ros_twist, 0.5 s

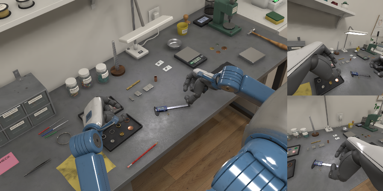R 631 -142 91, 35 44 -83, 77 -64 -1, 17, tips 24 37 155, 25 90 155, 9 61 105, -14 57 93, -30 56 84. L 673 180 197, 8 -75 -66, -95 14 -27, 14, tips 22 -41 175, 23 -89 176, 9 -62 103, -14 -57 92, -30 -56 83. Camera -69 600 1102, 57 -42 -70, -65 -76 -7

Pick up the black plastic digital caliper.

right_twist: {linear: {x: 0.035, y: 0.076, z: -0.090}, angular: {x: -0.10, y: 0.06, z: 0.22}}
right_gripper: {position: 0.013}
right_thumb: {thumb_x: 0.001, thumb_y: 0.006, thumb_z: 0.000}
right_index: {index_x: -0.001, index_y: 0.004, index_z: 0.002}
right_middle: {middle_x: 0.000, middle_y: 0.001, middle_z: 0.002}
right_ring: {ring_x: 0.000, ring_y: 0.000, ring_z: 0.001}
right_little: {little_x: -0.001, little_y: 0.001, little_z: 0.002}
left_twist: {linear: {x: 0.006, y: -0.062, z: -0.003}, angular: {x: 0.24, y: -0.24, z: -0.29}}
left_gripper: {position: 0.025}
left_thumb: {thumb_x: -0.001, thumb_y: 0.012, thumb_z: 0.002}
left_index: {index_x: -0.002, index_y: -0.014, index_z: 0.003}
left_middle: {middle_x: 0.000, middle_y: 0.000, middle_z: 0.005}
left_ring: {ring_x: 0.000, ring_y: 0.000, ring_z: 0.003}
left_little: {little_x: -0.001, little_y: 0.000, little_z: 0.003}
